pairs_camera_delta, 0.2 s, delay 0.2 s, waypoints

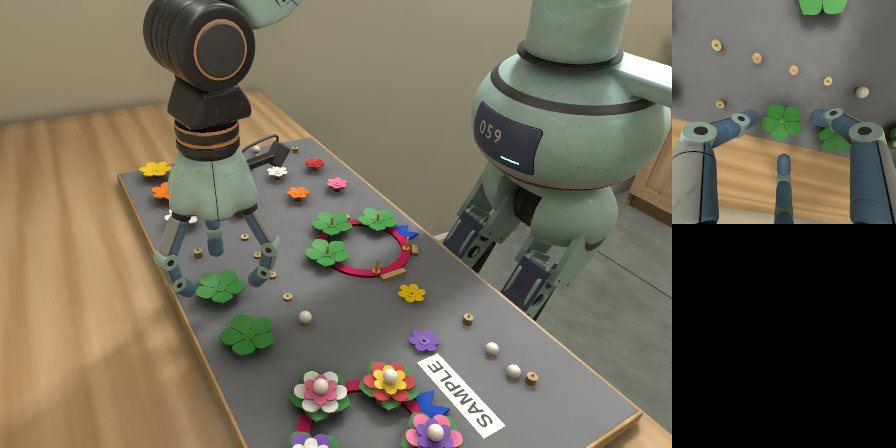R -132 50 579, -6 83 56, 29 55 -78, 68, tips 0 -42 147, 36 21 147, -36 21 146. Base. Camera 437, 5 -83 -56

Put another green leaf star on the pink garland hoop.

position x=-1 y=+12 z=+8 grip=-14 thumb thumb_x=+0 thumb_y=+8 thumb_z=+0 index index_x=-6 index_y=-4 index_z=+0 middle middle_x=+6 middle_y=-3 middle_z=+0 | base forward=-1 left=+0 turn_left=+0.0
